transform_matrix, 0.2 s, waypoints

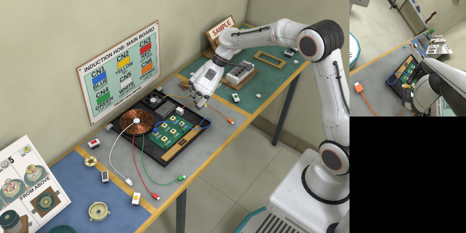R 627 -19 99, 24 0 -97, -14 99 -4, 1, tips 23 50 154, 26 81 157, 10 64 89, -14 61 79, -31 60 72. Base. Camera 10 858 1153, 45 -52 -73, -75 -66 0
matrix: -0.961 -0.140 0.239 0.627 -0.145 0.989 -0.003 -0.019 -0.236 -0.037 -0.971 0.099; gripper: 0.001; thumb: 0.023 0.050 0.154; index: 0.026 0.081 0.157; middle: 0.010 0.064 0.089; ring: -0.014 0.061 0.079; little: -0.031 0.060 0.072
base: 0.000 0.000 0.000

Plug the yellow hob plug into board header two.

matrix: -0.876 -0.105 0.470 0.649 -0.109 0.994 0.019 0.022 -0.470 -0.034 -0.882 0.105; thumb: 0.026 0.067 0.147; index: 0.029 0.065 0.148; ring: -0.015 0.060 0.079; little: -0.031 0.060 0.071
base: 0.000 0.000 -0.001
